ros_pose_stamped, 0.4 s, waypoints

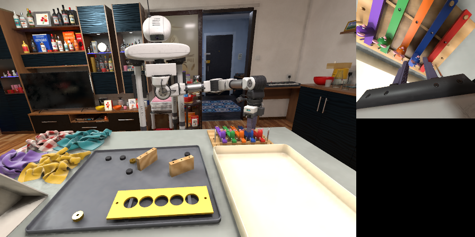R 684 370 89, 0 0 -100, -50 87 0, 38. Base. Camera 1324 -146 411, -92 21 -33, 23 97 -4
pose: {position: {x: 0.6838, y: 0.3696, z: 0.0887}, orientation: {x: 0.259, y: -0.966, z: 0.001, w: 0.000}}
gripper: {position: 0.0375}
base: {forward: 0.0000, left: 0.0000, turn_left: 0.000}

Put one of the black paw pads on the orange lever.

pose: {position: {x: 0.6794, y: 0.2993, z: 0.1307}, orientation: {x: 0.288, y: -0.958, z: 0.001, w: -0.001}}
gripper: {position: 0.0425}
